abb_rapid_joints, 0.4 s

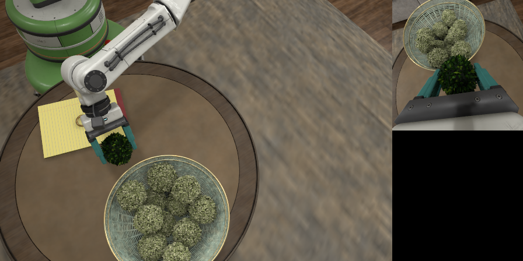R joints -39 74 106 113 -33 -73 99, 807 -132 229, 58 -6 -81, -9 -100 1, 75. Torso joints 268. Camera 1151 -182 980, -33 31 -89, 58 81 7
MoveAbsJ [-39.2,74.1,106.0,113.4,-33.3,-73.4,99.2], vmax, fine, tool0;
g_MoveTo 75.0;
Set_torso [267.8];

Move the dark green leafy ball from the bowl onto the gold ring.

MoveAbsJ [-39.4,68.8,113.7,125.4,-23.6,-83.3,89.6], vmax, fine, tool0;
g_MoveTo 74.0;
